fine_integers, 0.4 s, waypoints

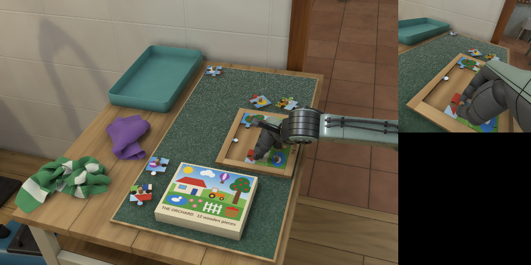R 462 214 865, 32 27 -91, 64 -77 -1, 0, tips 20 41 148, 22 67 150, 8 54 76, -13 52 67. Camera -191 860 1674, 64 -44 -62, -60 -80 -6
46167,21439,86489,-27557,-9925,-6001,0,1964,4135,14810,2177,6703,15005,838,5380,7598,-1344,5219,6713

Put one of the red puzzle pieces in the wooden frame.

46152,21437,86700,-27528,-9977,-5993,310,1957,3901,14813,2165,6907,15012,836,5289,7647,-1343,5227,6715
